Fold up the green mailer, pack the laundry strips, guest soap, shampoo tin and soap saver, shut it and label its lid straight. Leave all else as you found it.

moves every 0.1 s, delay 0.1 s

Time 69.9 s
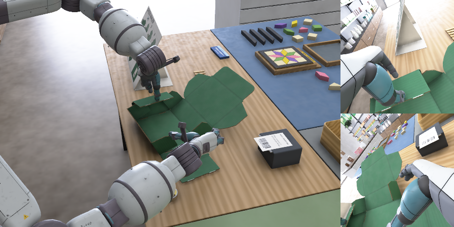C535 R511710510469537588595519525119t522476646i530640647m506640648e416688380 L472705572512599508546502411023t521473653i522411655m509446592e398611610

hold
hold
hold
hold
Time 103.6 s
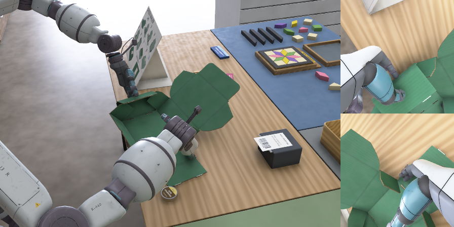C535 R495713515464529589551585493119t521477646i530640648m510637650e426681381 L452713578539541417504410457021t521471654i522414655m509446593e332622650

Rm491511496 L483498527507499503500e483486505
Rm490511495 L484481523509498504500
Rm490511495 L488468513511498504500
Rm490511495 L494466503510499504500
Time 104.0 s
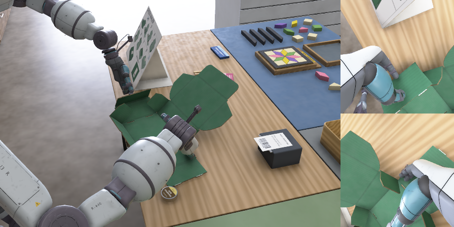C535 R495713516464529588552585493119t521477646i530640648m508638649e426680381 L446712589538550422507415448020t521471654i522414655m508446593e326617651

Rm490511496 L499480499
Rm490511496
R500508499
Rm490512496
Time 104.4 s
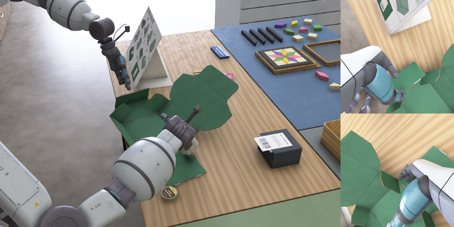C535 R495713516464529589552585494119t521477646i530640648m506638649e425681382 L444704589537558428511420441020t521471654i522414655m508446593e324613652

L501499500
Rm491513495
L502498499
hold
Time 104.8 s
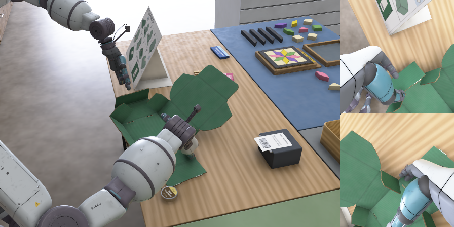C535 R495713516464529588552585493119t521477646i530640648m506639649e426681382 L444704589537558428511420441020t521471654i522414655m509446593e324613652

L502499500
hold
Rm491513495
Li500499500
R496502496 L501507501497500499500t500504500i499496500
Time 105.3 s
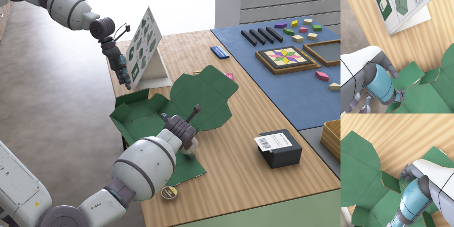C535 R495713516464529589552585493119t521477646i530640648m506639649e426681382 L444703589537558428511420441020t521471654i522414655m508446593e324612652

R491493494 L500515503493501497500t500507500i499493500
R487492494498502509500 L499521504490501496500t500510500i499490500
R486495497497503514500 L498521505489500496500t500510500i499490500e492512500
R485499504497502514500m499502499 L498524505489500496500i500494500
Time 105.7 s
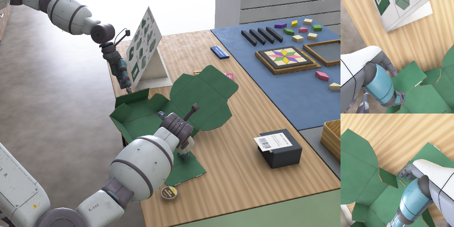C535 R491710514464528589546588490119t521477646i530640648m499650645e425679379 L444709590538548421507414450033t521478654i522405655m508446593e322616652

R484501512497502511500m501499500 L499527504489500496500t500503500
R482503522498501507500m503496502 L499528502491500496500
R481502531m503495502 L501524500492500496500
R480501537m503495502 L502516495495500498500
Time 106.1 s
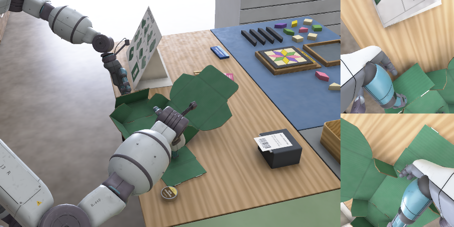C535 R483710522462527589534593486119t521476646i530640648m501647646e427681384 L444720590540532414501406465039t521483654i522401655m508446593e320625651

R480501537m504495502 L504508491498500499500
R486506525m504496502e503507515 L505503489499500499500
R494514510m503497501 L505503488
R499514500 L505496488e509495499
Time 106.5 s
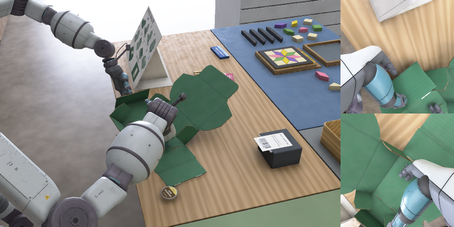C535 R477711533462527589534593486119t521477646i530640648m505641649e428684391 L446722587541530414499406467039t521483654i522401655m508446593e322627650

L506486487502500501500e510488500
L507481487503500502500
R500507501m499508498 L507482486
Rm498511497 L509482485
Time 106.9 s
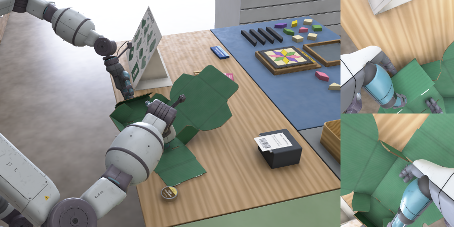C535 R477713533463528588535593485119t521477646i530640648m507633650e428684391 L448716581540533415501406465040t521483654i522400655m508446593e326624650

Rm498512497 L510485484
Rm498513496 L512488480503500501500
Rm498515496 L513492476507499503500
Rm498515496 L511496480507499503500
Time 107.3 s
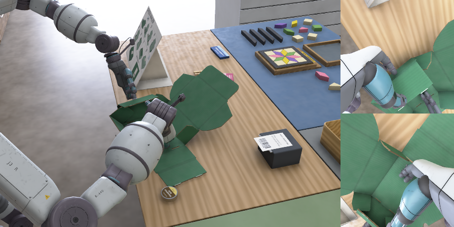C535 R477713533463529588535592484119t521477646i530640648m507634650e428684391 L452710574540536416502408461040t521483654i521399655m508446593e331621650

Rm498516495 L506499490i500503500e513493497
L503501497e505496499
Rm498517494 Li500504500
Rm497517494 L496504510504499502500
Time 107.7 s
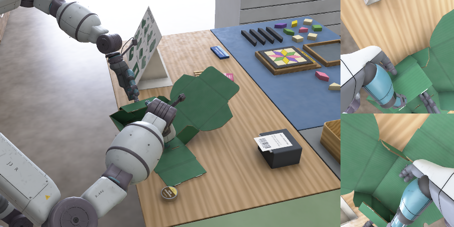C535 R477713533463529588535592485119t521477646i530640648m506636650e428684391 L454709570540541418504410457040t521483654i521400655m508446593e337618649

R500508499m497518494 L488507524510499504500
Rm497518494 L482499530514498505500i500502499
Rm497519493 L480487528515498506500i500501499
L485470515516498507500e498472501
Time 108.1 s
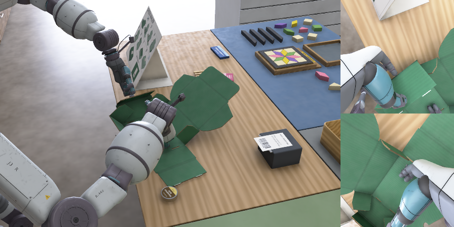C535 R477712533463529588535592485119t521477646i530640648m506637650e428684391 L448710580539555426510418444038t521483654i521403654m508446593e334615650

Rm497519492 L492459499516498508500i500498501e510467498
L499467492512498506500i500498501e515475496
L502487495506499503500
Rm497518492 L502499500
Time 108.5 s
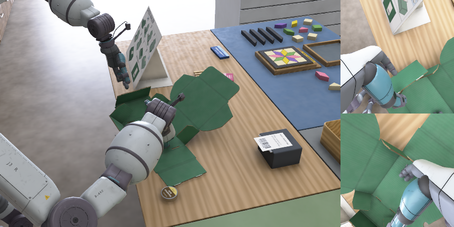C535 R476712533463528588535593485119t521477646i530640648m506638650e428684391 L444697581537571440519431430039t521483654i521401655m508446593e335604650

hold
Rm497519492
Rm497520492
hold
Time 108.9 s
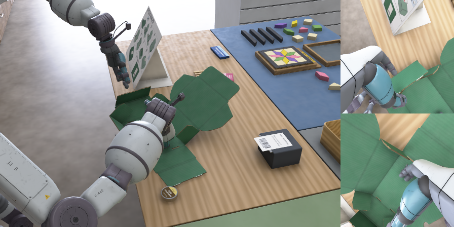C535 R476712533463529588535592485119t521477646i530640648m506639649e428684391 L444697581536571440519431430039t521483654i521401655m508446593e336603649

L503502500
hold
hold
Rm496520492
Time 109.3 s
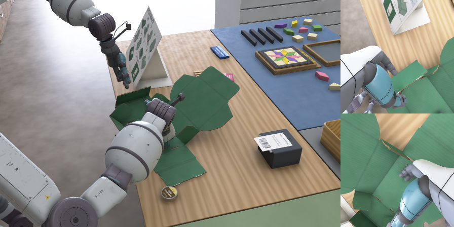C535 R476712533463528588535592485119t521477646i530640648m506639649e428684391 L444697581536571440519431430039t521483654i521401655m508446593e336603649

hold
R501507498 L503498497501502500500
R501499498 L508489489504508499500
R504494493m496519492 L512481482507513498500
R513495477m497515493 L512479478509515497500
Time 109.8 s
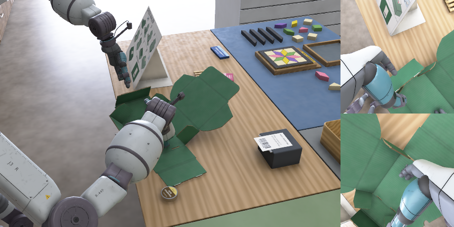C535 R476711534462528588534593486119t521477646i530640648m505647646e428684391 L446694579532573440513434426039t521483654i521401655m508446593e338602649

R520498463m499509496 L509484477509515497500
R521500457m500504499 L505492476509515498500e521488491
R521501458m501500500 L501500478509515498500e520490491
R522500460m501497502 L498508479508515497500e518496492
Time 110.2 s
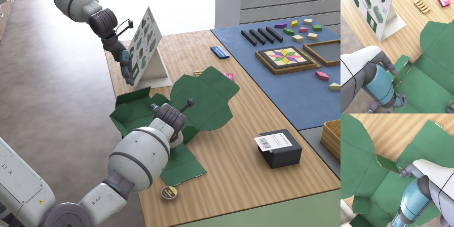C535 R484709519462527589534593486119t521476646i530640648m503655643e427680384 L449688569522580445492445417039t521483654i521401655m508446593e347597645

R519501465m502491503 L495515478508514497500e518501493
R511500480m502488505 L493518478508514497500e518503492
Rm502490504 L491520477508515497500
Rt501500500m501494502 L490522478509515498500
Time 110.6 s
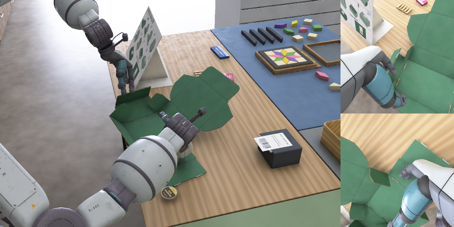C535 R491708508462526589534593487119t521476646i530640648m505645647e426676376 L446694560514586451471457415039t521483654i521401655m508446593e355596642

Rt500500499 L490524478509514498500
L492521477508514497500
R500501499 L491522477508515497500e523507487
Rt500499500 L490522477508515497500e524506485
